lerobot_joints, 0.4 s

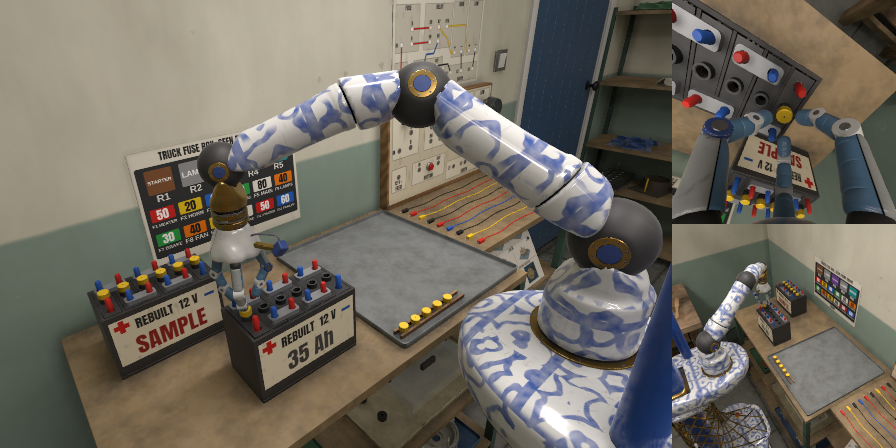R joints -17 53 40 70 -33 68 -32, 508 361 209, -1 1 -100, 0 100 1, 31, tips 0 -24 146, 21 12 147, -21 12 146. Torso joints 592. Base. Camera -104 615 666, 71 -55 -45, -63 -77 -4
{"j1.pos": -17.2, "j2.pos": 53.1, "j3.pos": 40.0, "j4.pos": 70.0, "j5.pos": -33.1, "j6.pos": 68.2, "j7.pos": -32.3, "grip.pos": 22, "thumb_x.pos": 0.0, "thumb_y.pos": -23.6, "thumb_z.pos": 146.2, "index_x.pos": 20.6, "index_y.pos": 12.0, "index_z.pos": 146.5, "middle_x.pos": -20.5, "middle_y.pos": 12.0, "middle_z.pos": 146.4, "t1.pos": 591.9, "forward.pos": 0.0, "left.pos": 0.0, "turn_left.pos": 0.0}

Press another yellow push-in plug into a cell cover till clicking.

{"j1.pos": -14.1, "j2.pos": 50.5, "j3.pos": 40.4, "j4.pos": 75.7, "j5.pos": -32.6, "j6.pos": 65.7, "j7.pos": -32.6, "grip.pos": 25, "thumb_x.pos": 0.0, "thumb_y.pos": -25.6, "thumb_z.pos": 146.2, "index_x.pos": 22.7, "index_y.pos": 13.1, "index_z.pos": 146.6, "middle_x.pos": -22.6, "middle_y.pos": 13.0, "middle_z.pos": 146.4, "t1.pos": 591.9, "forward.pos": 0.0, "left.pos": 0.1, "turn_left.pos": 0.0}
